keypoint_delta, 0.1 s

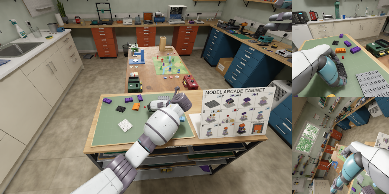R 382 55 409, -74 12 66, 65 38 66, 119, tips 21 -14 152, 30 130 154, 6 130 155. L 68 635 551, -4 88 47, 100 1 5, 37, tips 22 -18 153, 22 -95 155, 8 -55 89. Camera 670, 0 69 73, 100 0 0

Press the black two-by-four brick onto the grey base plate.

R500500500 L499490502488499498518500502t502464492i505535491m501500496
